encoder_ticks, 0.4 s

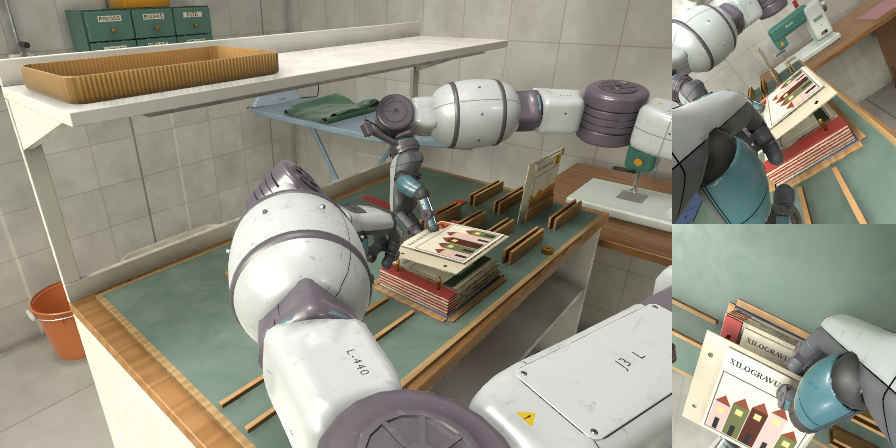R joints 133 -6 -96 61 135 -104 58, 590 273 111, -96 -14 -26, 23 16 -96, 0, tips 26 69 144, 29 87 155, 6 84 155. L joints 119 102 -79 116 138 -65 -64, 511 447 85, 9 -24 -97, -34 90 -26, 14, tips 24 -34 134, 26 -82 136, 9 -54 93. Torso joints 282. Base. Camera -109 792 519, 83 -36 -43, -41 -91 -2
3565,1980,961,2738,3583,867,2705,0,26,69,144,29,87,155,6,84,155,3406,3210,1146,3371,3621,1307,1317,14,24,-34,134,26,-82,136,9,-54,93,282,0,0,2048

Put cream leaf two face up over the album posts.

3564,1966,957,2711,3581,858,2694,0,29,90,130,29,69,151,7,76,152,3405,3210,1144,3370,3622,1308,1314,14,24,-34,134,26,-82,136,9,-54,93,283,0,0,2048
